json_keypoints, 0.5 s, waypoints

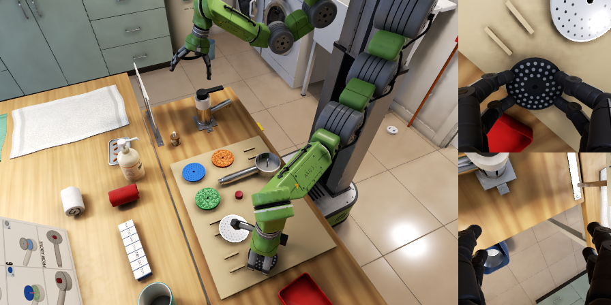R 495 -306 167, 31 -8 -95, 88 -36 32, 126, tips 18 -74 147, 18 74 147, -18 74 147, -18 -74 147. L 594 426 46, 1 0 -100, -73 -68 -1, 49, tips 19 32 146, 18 -34 146, -18 -34 146, -18 34 146. Camera 808 674 825, -29 -60 -75, -89 45 -2
{"right": {"points": [457.9, -295.7, 280.5, 431.4, -279.2, 143.5, 559.3, -332.2, 190.3], "thumb": [18.4, -73.8, 146.7], "index": [18.4, 73.7, 146.7], "middle": [-18.4, 73.7, 146.7], "ring": [-18.4, -73.7, 146.7]}, "left": {"points": [592.9, 425.5, 165.7, 568.3, 402.0, 45.5, 618.9, 449.4, 45.9], "thumb": [19.0, 31.5, 146.1], "index": [18.4, -33.8, 146.4], "middle": [-18.4, -33.6, 146.4], "ring": [-18.4, 34.5, 146.4]}}

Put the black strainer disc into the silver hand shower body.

{"right": {"points": [457.2, -295.8, 280.3, 430.8, -279.1, 143.3, 558.6, -332.2, 190.1], "index": [18.4, 73.6, 146.7], "middle": [-18.4, 73.6, 146.7]}, "left": {"points": [547.8, 357.1, 208.7, 528.4, 338.6, 88.6, 568.0, 375.6, 88.8], "thumb": [18.2, 9.5, 139.1], "index": [18.4, 1.4, 134.4], "middle": [-18.4, 0.5, 134.4], "ring": [-18.4, -1.5, 134.5]}}
